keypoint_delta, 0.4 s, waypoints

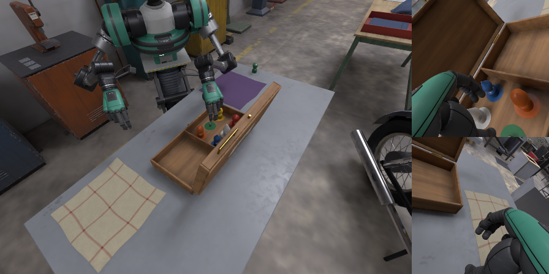R -356 534 566, 4 100 -8, 34 -9 -94, 50, tips 15 14 124, 24 80 125, 6 80 125, -10 40 66, -22 39 60. L -8 569 633, 3 100 -9, -28 10 95, 51, tips 15 -14 125, 24 -80 125, 6 -80 126, -10 -41 66, -22 -39 59. Base. Camera 681, -4 75 66, 100 5 0

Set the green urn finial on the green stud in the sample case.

R500500500499500505502499496t500500500i500500500m500500500r500500500l500500500 L626497596507501506488500493t500500500i500500500m500500500r500500500l500500500 B500500500
